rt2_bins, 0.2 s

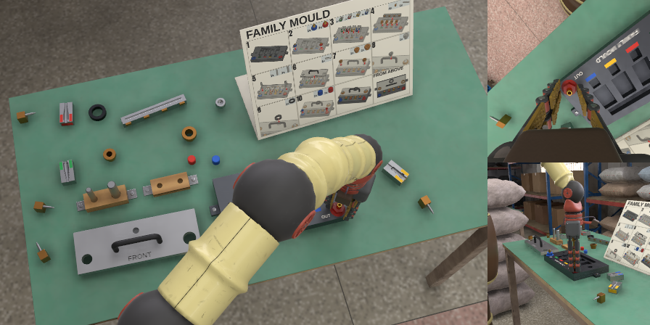R 193 -620 56, 0 0 -100, 82 57 0, 34. Base. Camera -99 -149 1433, 33 -23 -91, -56 -83 1

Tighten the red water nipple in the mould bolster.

0 128 128 128 128 128 128 189 128 128 128
